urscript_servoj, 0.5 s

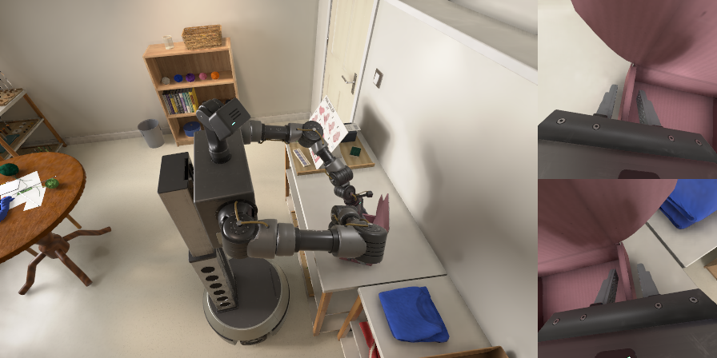R joints 84 15 -123 100 -74 -45 30, 562 -220 53, 53 -28 -80, -47 -88 -1, 34. L joints 82 1 -122 69 -29 -22 -51, 666 -27 52, 53 -28 -80, -47 -88 0, 34. Torso joints 775. Base. Camera 107 -677 1127, 10 69 -72, 98 -20 -5
servoj([1.4642, 0.2620, -2.1446, 1.7384, -1.2929, -0.7870, 0.5164]) # right
rq_move(175) # right
servoj([1.4283, 0.0153, -2.1232, 1.2098, -0.5133, -0.3854, -0.8942]) # left
rq_move(175) # left
set_torso([0.775])
set_base([0.000, 0.000, 0.0000])

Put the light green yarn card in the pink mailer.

servoj([1.4625, 0.2469, -2.1522, 1.7341, -1.3160, -0.7921, 0.5499]) # right
servoj([1.4282, 0.0218, -2.1249, 1.2248, -0.5014, -0.4034, -0.8951]) # left
set_torso([0.776])
set_base([0.000, 0.000, 0.0003])
